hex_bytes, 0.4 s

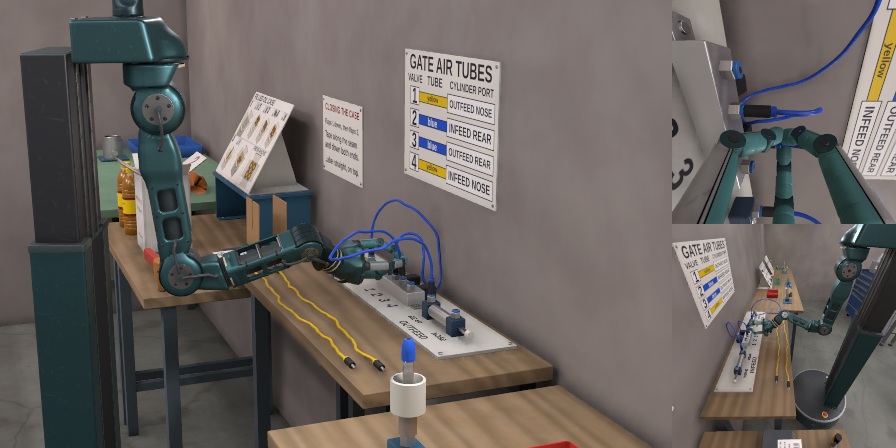R 135 599 2191, 94 2 35, 19 -86 -47, 0, tips 0 -8 149, 2 1 149, -13 8 150. Base. Camera 697, 0 23 97, 100 1 0

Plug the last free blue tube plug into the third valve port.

8127F3815800800800A45800800800800800800800800800800800800
